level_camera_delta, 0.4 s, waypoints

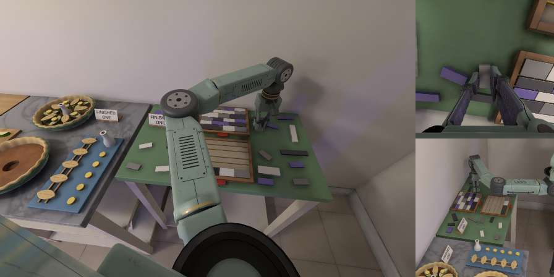R 234 493 528, 0 100 0, -100 0 -8, 22. Base. Head 22 48. Camera 1314, 0 74 67, 100 0 0

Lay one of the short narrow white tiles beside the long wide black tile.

R480470490500490501494 B500500500 E497499
